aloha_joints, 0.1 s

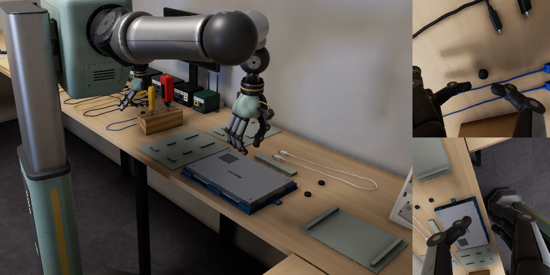R joints 139 78 -138 134 -84 7 -37, 355 -377 1032, 0 -1 -100, -100 0 0, 36, tips 0 -28 145, 23 26 146, 0 26 147, -23 26 147. L joints 87 75 -122 89 -54 -1 -89, 418 539 817, 1 0 -100, 98 -22 1, 32, tips 0 26 128, 23 -102 129, 0 -24 130, -23 -97 134. Torso joints 800. Base. Camera -277 -1212 1532, 47 78 -42, 86 -50 2
[1.513, 1.311, -2.132, 1.553, -0.946, -0.009, -1.549, 0.25, 0.000, 0.026, 0.128, 0.023, -0.102, 0.129, 0.000, -0.024, 0.130, -0.023, -0.097, 0.134, 2.425, 1.357, -2.411, 2.341, -1.466, 0.114, -0.648, 0.28, 0.000, -0.028, 0.145, 0.023, 0.026, 0.146, 0.000, 0.026, 0.147, -0.023, 0.026, 0.147, 0.800, 0.000, 0.000, 0.000]

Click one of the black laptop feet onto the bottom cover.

[1.470, 1.281, -2.137, 1.509, -0.900, 0.006, -1.555, 0.25, 0.000, 0.026, 0.129, 0.023, -0.103, 0.130, 0.000, -0.025, 0.131, -0.023, -0.101, 0.131, 2.425, 1.356, -2.411, 2.341, -1.465, 0.114, -0.648, 0.28, 0.000, -0.028, 0.145, 0.023, 0.026, 0.146, 0.000, 0.025, 0.147, -0.023, 0.026, 0.147, 0.800, 0.000, 0.000, 0.000]
